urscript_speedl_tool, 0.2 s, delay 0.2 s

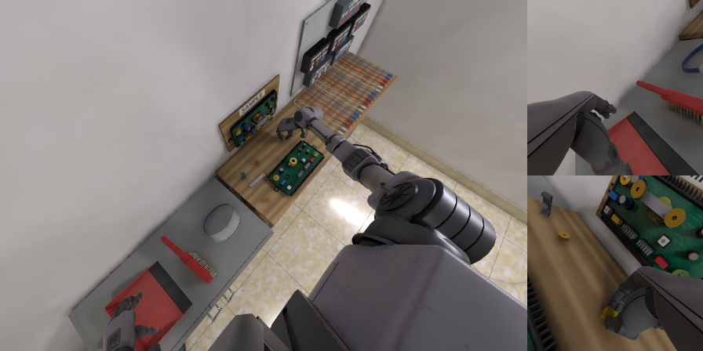R 111 822 546, 0 100 0, -95 0 30, 11, tips 15 32 125, 21 58 126, 5 58 126, -11 40 66, -27 38 60. L -386 691 -212, -9 100 -1, 63 5 -78, 96, tips 15 12 123, 26 -105 124, 5 -106 125, -16 -106 122, -40 -102 103. Base. Camera 1666, 0 93 36, 100 0 0

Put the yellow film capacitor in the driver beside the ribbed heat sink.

speedl(in_tool([0.001, -0.003, -0.018, 0.00, 0.00, 0.00]), a=5) # right
rq_move(255) # right
set_thumb([0.007, 0.060, -0.032]) # right
set_index([-0.002, -0.032, -0.016]) # right
set_middle([0.000, -0.030, -0.017]) # right
set_ring([0.000, 0.000, -0.007]) # right
set_little([0.000, 0.000, -0.007]) # right
speedl(in_tool([0.000, 0.000, 0.000, 0.00, 0.00, 0.00]), a=5) # left
rq_move(0) # left
set_thumb([0.000, 0.000, 0.000]) # left
set_index([0.000, 0.000, 0.000]) # left
set_middle([0.000, 0.000, 0.000]) # left
set_ring([0.000, 0.000, 0.000]) # left
set_little([0.000, 0.000, 0.000]) # left
set_base([0.000, 0.000, 0.00])
